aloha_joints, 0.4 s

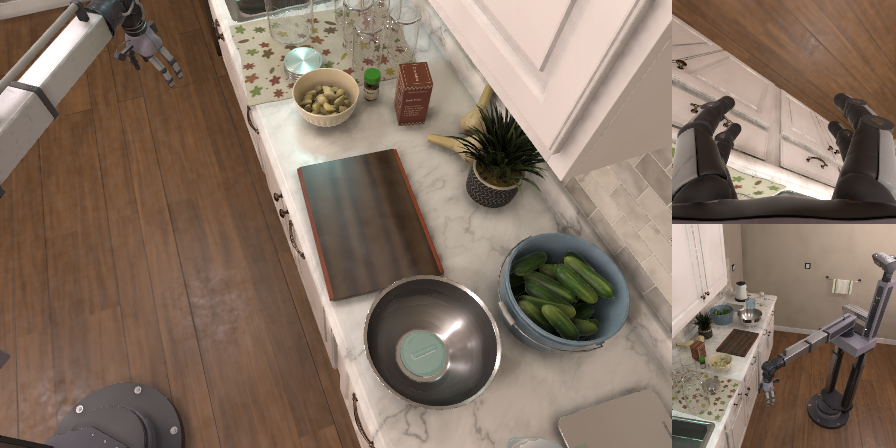R joints -8 178 224 0 -85 -75, 946 122 974, 9 1 -100, 12 99 2, 110, tips 18 -63 147, 18 63 147, -18 63 147, -18 -63 147. Torso joints 889. Camera 192 -800 1939, 45 22 -86, 42 -91 -1
[-0.135, 0.178, 0.224, 0.000, -1.478, -1.314, 0.87, 0.018, -0.063, 0.147, 0.018, 0.063, 0.147, -0.018, 0.063, 0.147, -0.018, -0.063, 0.147, 0.889]

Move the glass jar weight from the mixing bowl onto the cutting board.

[-0.044, 0.116, 0.161, 0.003, -1.133, -0.918, 0.67, 0.018, -0.053, 0.147, 0.018, 0.045, 0.147, -0.018, 0.045, 0.147, -0.018, -0.045, 0.147, 0.889]
